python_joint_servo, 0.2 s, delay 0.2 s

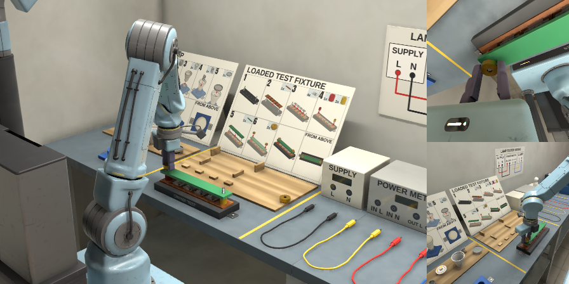R joints 9 16 43 125 -29 52 -133, 388 175 77, 0 0 -100, -28 -96 0, 27. Torso joints 379. Camera -598 -945 736, 67 65 -37, 69 -72 -1
arm.servo_j([0.150, 0.272, 0.749, 2.181, -0.501, 0.902, -2.321])
arm.gripper.move(0.027)
torso.move(0.379)

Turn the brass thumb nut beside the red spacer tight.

arm.servo_j([0.118, 0.262, 0.714, 2.185, -0.481, 0.896, -2.175])
arm.gripper.move(0.017)
